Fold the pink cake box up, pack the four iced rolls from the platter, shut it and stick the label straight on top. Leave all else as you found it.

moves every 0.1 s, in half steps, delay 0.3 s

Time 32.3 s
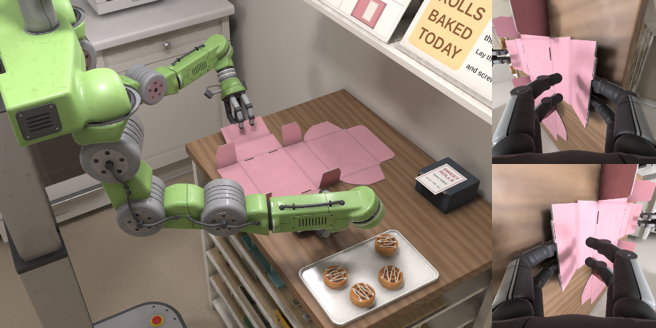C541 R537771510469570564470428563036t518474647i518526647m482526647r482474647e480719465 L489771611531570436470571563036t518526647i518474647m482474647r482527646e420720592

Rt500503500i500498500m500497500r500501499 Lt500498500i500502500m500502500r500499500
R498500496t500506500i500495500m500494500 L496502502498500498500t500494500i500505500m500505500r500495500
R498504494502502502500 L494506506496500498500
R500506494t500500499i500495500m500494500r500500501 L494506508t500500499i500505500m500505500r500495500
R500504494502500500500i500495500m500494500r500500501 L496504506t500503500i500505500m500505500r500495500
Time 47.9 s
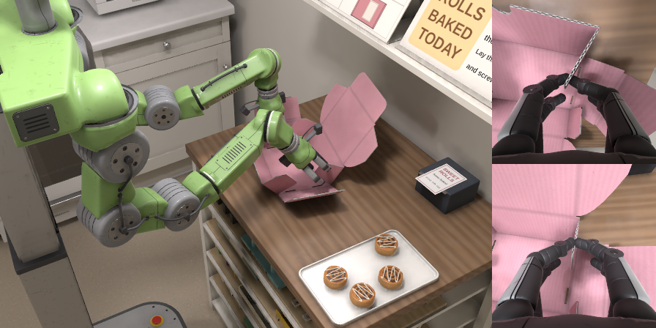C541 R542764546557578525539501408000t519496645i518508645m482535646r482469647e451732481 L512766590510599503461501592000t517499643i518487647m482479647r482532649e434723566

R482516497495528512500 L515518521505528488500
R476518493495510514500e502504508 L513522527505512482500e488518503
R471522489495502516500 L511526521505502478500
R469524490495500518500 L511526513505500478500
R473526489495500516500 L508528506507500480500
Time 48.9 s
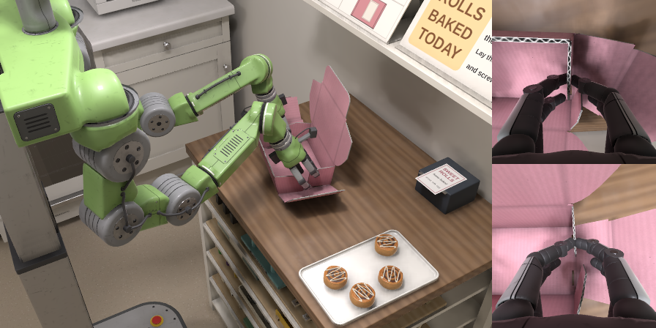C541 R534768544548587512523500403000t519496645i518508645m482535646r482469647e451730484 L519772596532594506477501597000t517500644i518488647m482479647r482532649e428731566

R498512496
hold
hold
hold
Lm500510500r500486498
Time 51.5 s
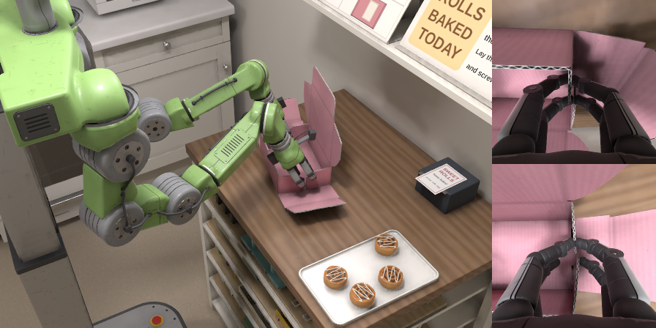C541 R532769544546588511523500403000t519496645i518508645m482513648r482468647e451730484 L519773596536593508478500597000t517500644i518489647m482494642r482508643e427732565

Rm500502501
hold
hold
hold
R502510498498498504500 L496508500502496498500
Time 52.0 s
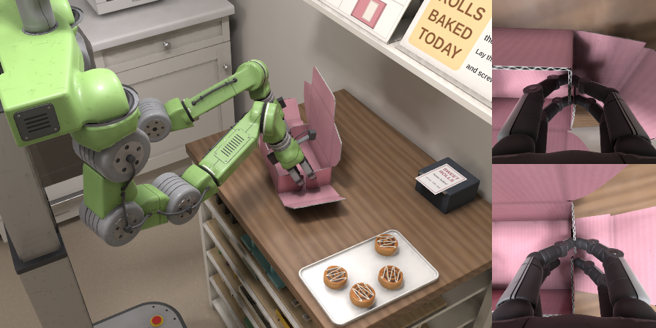C541 R532769544546588511523500403000t519496645i518508645m482507646r482468647e451730484 L519773596536593508478500597000t517500644i518489647m482494642r482508643e426733565

R506510498498494504500 L494506498502492498500
R512510497498488504500 L488506497502488498500
R516510499498484504500 L486506493500484498500
R520510501498482504500 L482508491500482500500
R520510501498480504500 L481508489502480500500
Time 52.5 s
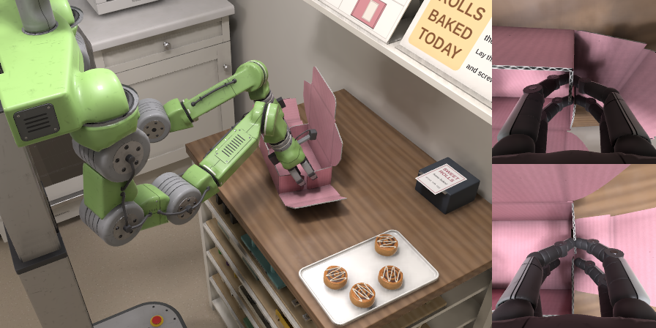C541 R534769544545588513527500404000t519496645i518508645m482507647r482468647e452730484 L519773596536593510473500596000t517501644i518489647m482494642r482508643e426733564

R520512501500480504500 L481508489502480500500
R518512501500482502500 L483510489502480498500
R514512501498486502500 L488514493502486498500
R510512501498492504500 L490516495500490500500
R506512502498496504500 L492516496
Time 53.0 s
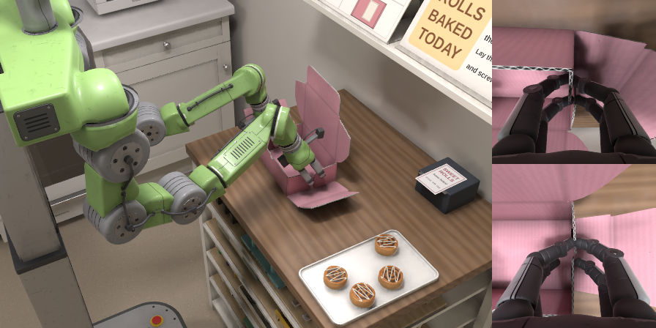C541 R539769545542588520543500410000t519496645i518508645m482507647r482468647e455730484 L515773594534593516457500590000t517501644i518489647m482494642r482508643e423734562

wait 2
Rt500521487i500470481
Rt500508496i500489495
Rt500499500i500501500m500501500
Rt500498500i500501500m500502500r500498500
Rt500498500i500501500m500503500r500497500
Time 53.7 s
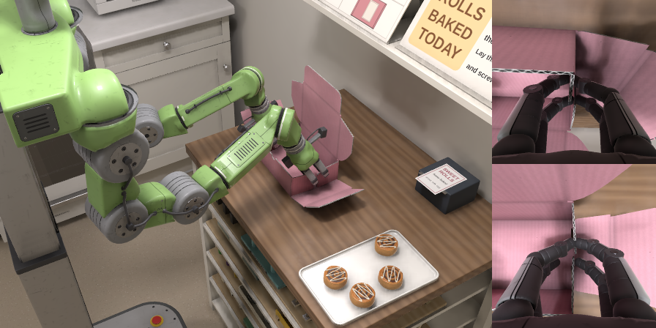C541 R540769545542588522547500412000t519496645i518509645m482508647r482468647e456729484 L515773593534593517453501588000t517501644i518489647m482494642r482508643e422735561

Rt500498500i500501500m500503500r500496500
Rt500493500i500506500m500507500r500494500
Rt500487501i500510501m500511500
Rr500498499
Rt500493501r500502499
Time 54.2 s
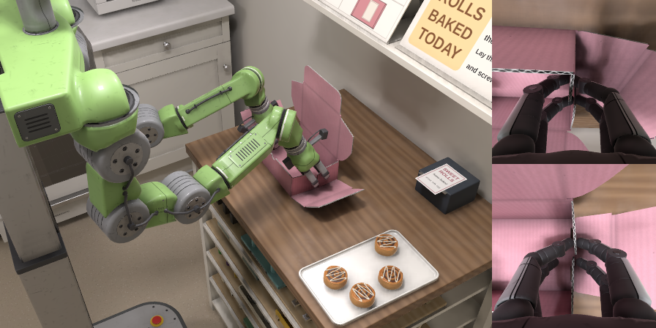C541 R540770545540589521547500412005t519491645i518512645m482511647r482464647e456729484 L515773593534593517453501588000t517501644i518489647m482494642r482508643e422735561

R498494498r500504499
R496470498t500499500r500505500
R498446494502500502500r500505500
R509438478508500504500t500499500r500505500
R522444455516500507500r500505500
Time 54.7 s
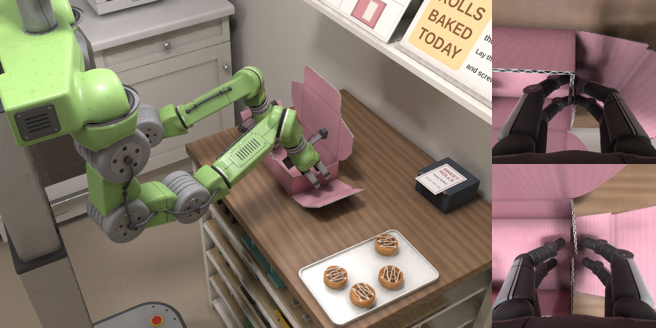C541 R540768545540589521547500412025t519480646i518521646m482521647r482465646e456729484 L515773593534593517453501588000t517501644i518489647m482494642r482508643e422735561

R537452436525502511500r500505500
R550460425529502515500r500505500
R564472415533502516500r500505500
R574482410537502518500r500505500
R578496416537500520500r500505500
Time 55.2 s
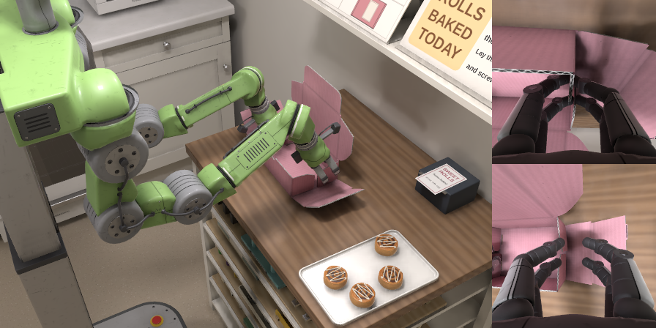C541 R547754533534587536545518413026t519479646i518521646m482521647r482472646e460724478 L515773593534593517453501588000t517501644i518489647m482494642r482508643e422735561

R574508426537500522500r500504500
R563526439537500520500
R548540454537502518500
R525552479533502516500
R506556502527502513500
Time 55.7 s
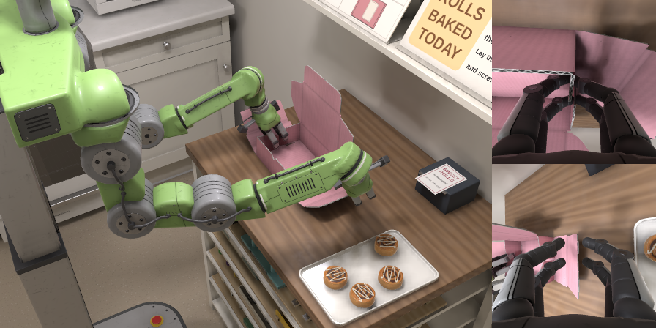C541 R565754513518575564538554425026t519479646i518521646m482521647r482478646e478718466 L515773593534593517453501588000t517501644i518489647m482494642r482508643e422735561

R493552516520502509500
R485542525518504507500
R482522531516506503500
R478504533516508499500
R476486535518512497500
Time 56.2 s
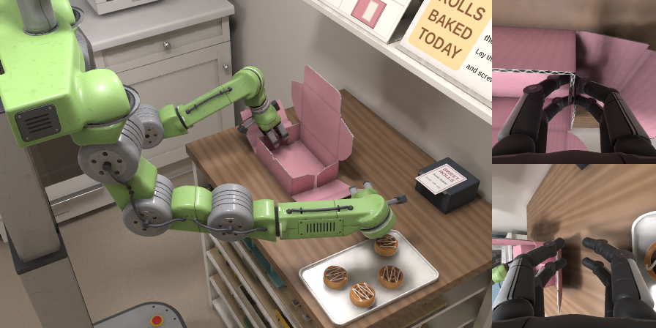C541 R568767513512559580529575440026t519479646i518521646m482521647r482479646e483721462 L515773593534593517453501588000t517501644i518489647m482494642r482508643e422735561

R474478539520518497500e472514503 Le498516498
R470474544522522495500
R468474546522524493500
R466476548526526495500
R470476544526526495500
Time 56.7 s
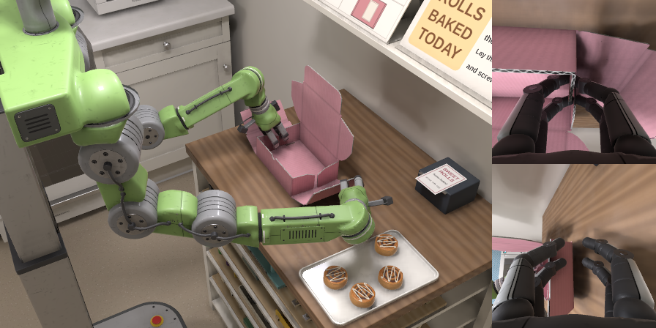C541 R562763522523544586524584451026t519479646i518521646m482521647r482479646e471727464 L515773593534593517453501589000t517501644i518489647m482494642r482508643e422736561

R479486527516516497500
R493494510506506498500r500499501
hold
hold
R498500502
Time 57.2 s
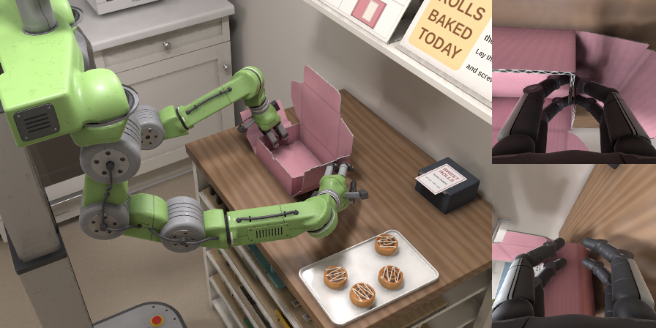C541 R557759531539530587519590460026t519479646i518521646m482521647r482480646e456732466 L515773593534593517453501588000t517501644i518489647m482494642r482508643e422736561

hold
R495502510504500502500t500494500i500506500m500506500r500493500
R489508525510498505500t500492500i500508500m500508500r500489500
R484508539510498505500r500488499
R476502549r500491499
R473500551498500498500
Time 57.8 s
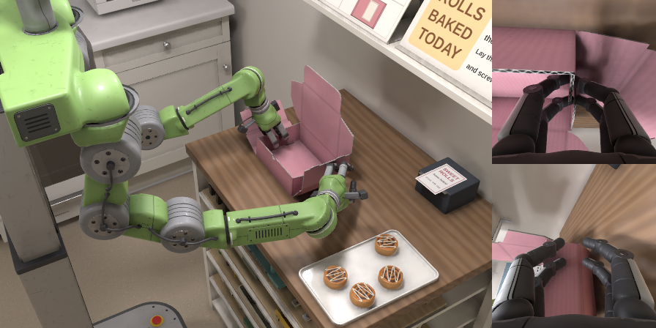C541 R557759532539528588518591463031t519476646i518523646m482523647r482476647e456733466 L515773593533593517453501588000t517501644i518489647m482494642r482508643e422736561

R474500545490500495500r500497500
R480504537484500491500r500499500
R484506531479500489500r500501501
R487508523473500487500r500503501
R491506516469500484500r500504501
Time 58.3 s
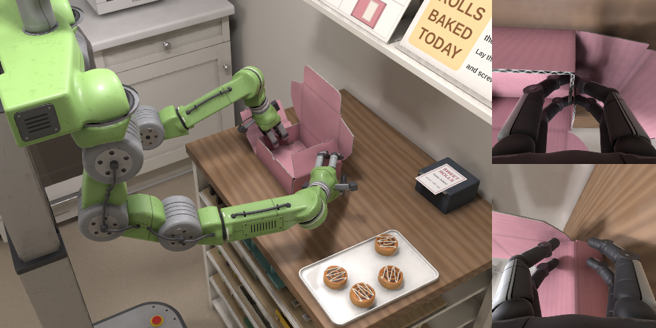C541 R551760544539529588519590462042t519471646i518529646m482529647r482466646e453733469 L515773593533593517453501588000t517501644i518489647m482494642r482508643e422736561

R495504510473500487500r500504500
R496502506486500493500r500504500
Rr500504500
Rr500504500
Rr500505500
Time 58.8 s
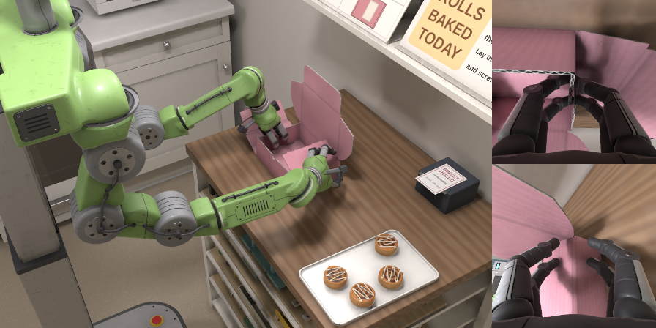C541 R549761548543542580529577443042t519471646i518529646m482529647r482468647e450731470 L515773593534593517453501588000t517501644i518489647m482494642r482508643e422736561

R496506506490500497500t500504500i500495500m500495500r500501500
R493508514473500487500
R491512518457498478500t500504500m500495500r500500499
R491518516443500473500t500504500i500495500m500499500
R491526516438500469500i500496499m500495499r500506499
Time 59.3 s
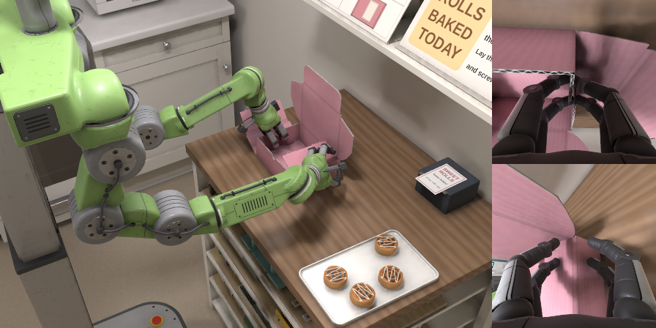C541 R549762548544545577531573439038t519473646i518527646m482527647r482469647e450730471 L515773593533593517453501588000t517501644i518489647m482494642r482508643e422736561

R491528514438500469500t500504499i500493498m500491498r500511499
R493530510445500473500
R494532506453502476500t500503499i500495499m500492498r500509499
R496528504465502484500t500503499i500496499m500492498r500507499 L494516500
R496518504477500489500t500503499i500495498m500492497r500507498
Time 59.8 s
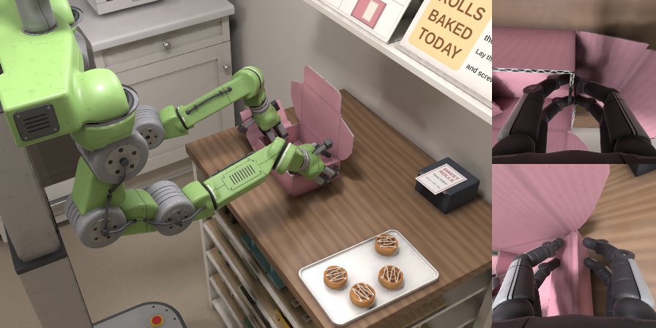C541 R547766552558564550545526414024t519479646i518519645m482522646r482472646e448727476 L515773593533593517453501588000t517501644i518489647m482494642r482508643e423736561

R496514502488500495500t500503499i500493498m500491497r500507498 L494516500502500500500
R496512502494500498500t500503499i500492497m500491497r500507498
Rt500503499i500491497m500490497r500507498
Rt500503499i500490497m500489497r500508498
Rt500503499i500489496m500488496r500508497
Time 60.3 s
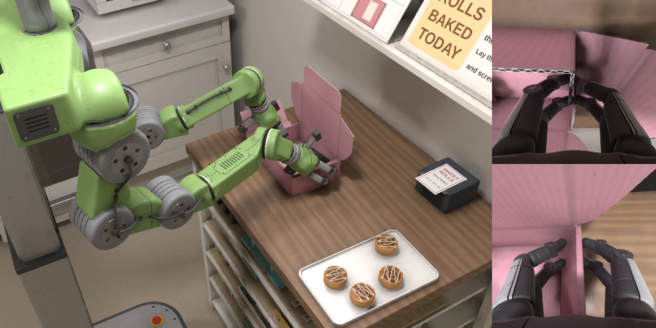C541 R547770552566566534546500411019t519483644i518518645m482518645r482479644e448728479 L515773593533593517453501588000t517501644i518489647m482494642r482508643e422736561

Rt500494503i500504503m500504502r500498503
Rt500494503i500506503m500506503r500494503
R496510500t500499502m500504502
R504510494t500503501i500502500
R505510490
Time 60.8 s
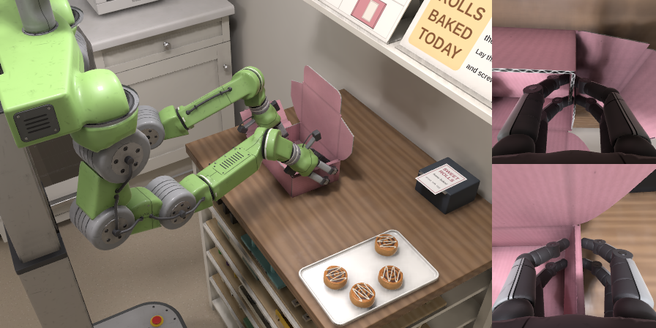C541 R547770552566567534546500411020t519483645i518519646m482519645r482480645e448728479 L515773593533593517453500588000t517501644i518489647m482494642r482508643e422736561

R504508492t500504501
R502506494t500501500i500499500m500499500
R502504496t500513494i500482493m500481493r500520493
R502504496t500523487i500466484m500466483r500535484
Rt499529482i500461476m500461475r500541476
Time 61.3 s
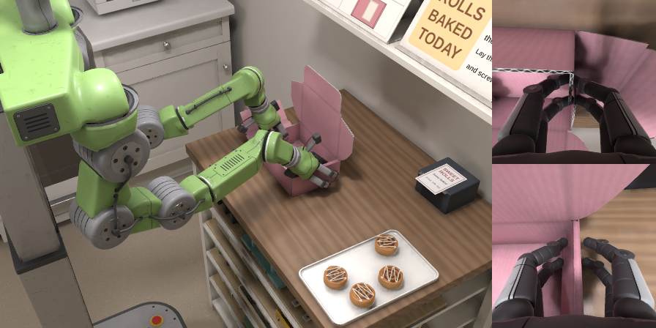C541 R547772551566567534546500411022t519484647i518522646m482521647r482475647e448728479 L515773593534593517453501588000t517501644i518489647m482494642r482508643e422736561

Rt500523486i500470482m500470481r500527484
Ri500472483m500471482r500526485
Rm500471483
hold
hold
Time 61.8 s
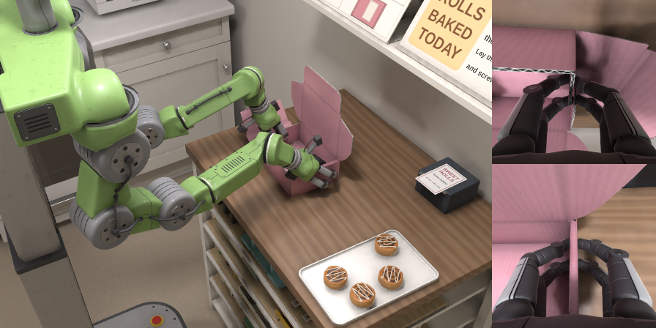C541 R548773550566567534546500411003t519491644i518510642m482510642r482491641e448729478 L515773593534593517454501589000t517501644i518489647m482494642r482508643e422736561

R500510500t500517491i500478489m500477488r500519490
R500528500t500513493i500483492m500482491r500515493
R498546500t500511495i500486494m500486493r500511495
R498566500t499510495i500488495m500487494r500509496
R498572498t499508496i500489496m500489496r500507498
R498572496t499507497i500491497m500490497r500505499
Ri500492497m500491497r500504499
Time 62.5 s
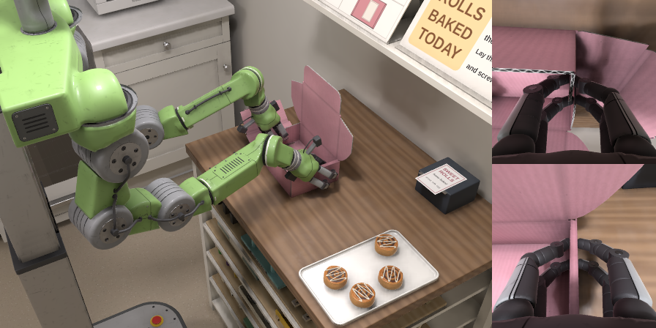C541 R548774550567565535546500411004t519491644i518511642m482511642r482491641e449729479 L514773593534593517453501588000t517501644i518489647m482494642r482508643e423736561

Rt500506498i500492498m500491498r500504499
Ri500493498r500503499
Rm500492497
Rt500505498m500492497 Lt501476484i500542471r500488495
R500552496i500493498 Lt500488493i500523489m500507497r500494498
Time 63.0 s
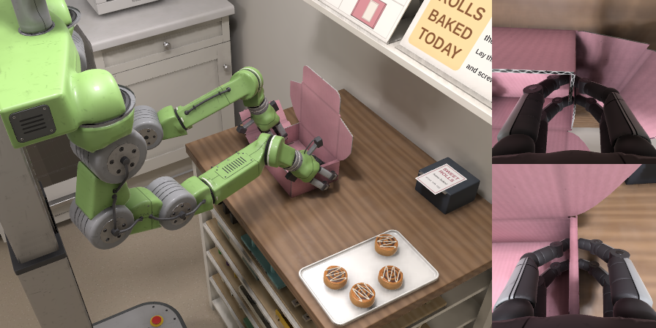C541 R548775550564568535547501412005t519491644i518512643m482512643r482490642e450729479 L514773592534592517453501588000t517501644i518489647m482494642r482508643e423736561

R500538496r500502499 Lt500501500i500501500m500500501r500500501
R500522498t499505498 L498498502i500499500m500499500r500501500
R498508498 L496468500t500501500i500498500m500499500r500502500
R498502498 L494440502498496498500t500501499m500498499r500502499
L492428502496490496500t500503500i500498500m500497500r500503500
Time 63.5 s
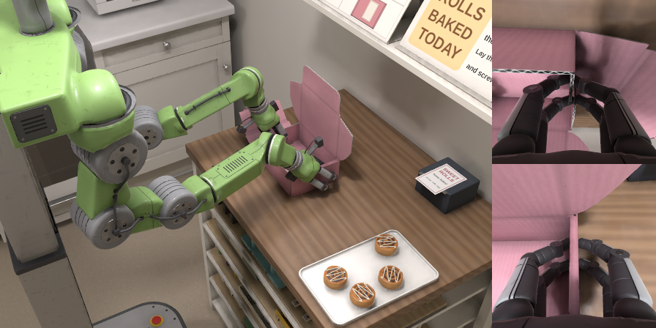C541 R547775550563570534547501412005t519491644i518512643m482512644r482490642e450728479 L514773593534593517453500588000t517503645i518488647m482493643r482509644e422736561

L488434507490478495500t501515501i500492499m500488502r500511501
L489444513484468491500t501516501m500487503r500512502
L489458523473452487500t501512501i500495499m500490503r500509502
L488470533463434484500t501505501i500498500r500503502
L486478537457424482500m500499501r500499501
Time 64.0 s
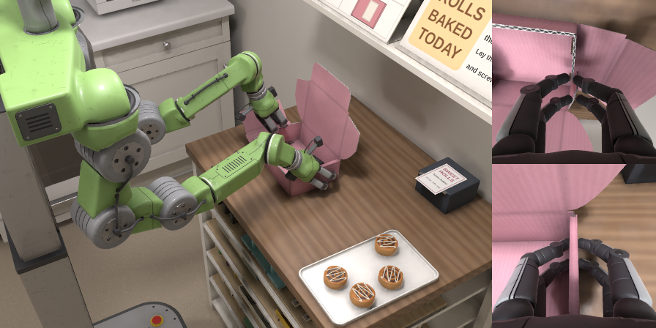C541 R548775550565568534546500411005t518490644i518511644m482511644r482489642e448729479 L512759594534593516444507582014t517512645i518482647m482486644r482516644e423730563

L486480537455422482500m500500501
L486480537453422482500r500499500
L486480539451422484500
L486482539449422487500
Rm500494497 L488486541447424491500
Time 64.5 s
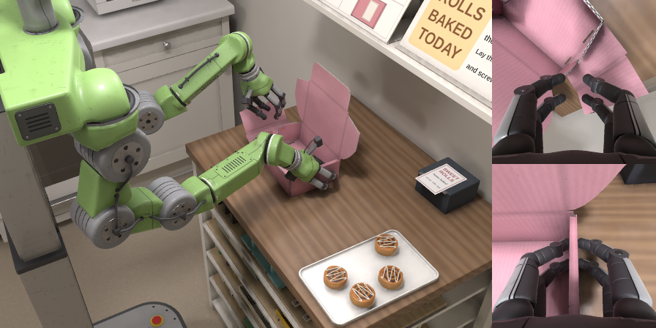C541 R548775550565568534546500411005t518490644i518511644m482511644r482489642e448729479 L510752602541591506411538526026t518521646i518479647m482479646r482521646e420726568

L490490541446424493500
L492494542446426495500
L492496544444426497500e500486530
L492498544444426497500
L492498544442426499500
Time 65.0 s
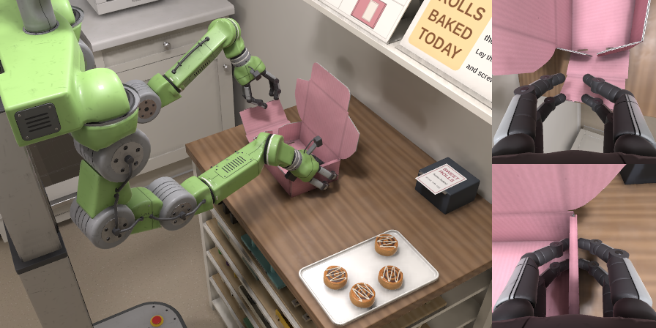C541 R548775550565568534546500411005t518490644i518511644m482511644r482489642e448729478 L507748613549587495426538445026t518521646i518479647m482479647r482521646e418720575

L492498544442428501500
L494498544440430503500
L494500542438432503500
L494504540438436505500
L492514536440444505500
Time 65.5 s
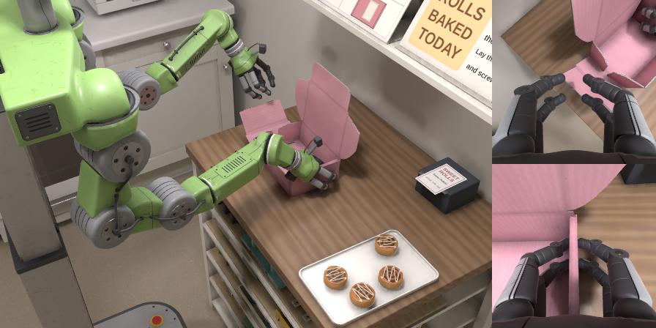C541 R548775550565568534546500411005t518490644i518511644m482511644r482489642e448729478 L506747625556581485481495402026t518521646i518479647m482479647r482521646e417715583

L494526530444454501500
L495540522450462499500
L501552510458476494500
L504560496467490490500
L507556482477496487500
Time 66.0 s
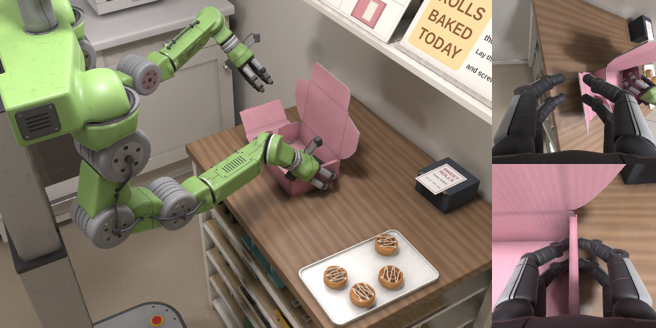C541 R548775550565568534546500411005t518490644i518512644m482511644r482489642e448729478 L505751635564572472530444423026t518521646i518479647m482479647r482521646e417711592

L511538471485494487500
L514520463489492485500
L516506457489488483500
L516492453489482481500
Rt501506497i499494497m499493498r499503499 L517482449489476477500e465544434
